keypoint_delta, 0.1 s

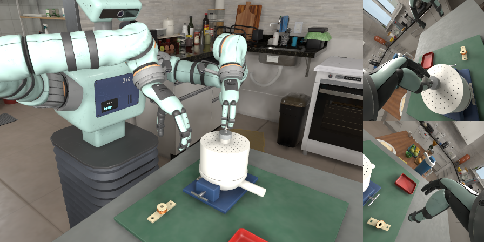R -20 248 486, 0 100 0, 64 0 -77, 64, tips 13 1 105, 20 78 105, 5 77 105. L 117 280 634, 0 100 0, 0 0 100, 9, tips 13 -28 104, 20 -49 105, 6 -52 105. Base. Camera 491, 0 40 92, 100 0 0

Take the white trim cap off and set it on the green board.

R500500500497499504502499497t500501500i500500500m500500500 L500500500500500491499500509t500488496i499506498m500508497 B500500500
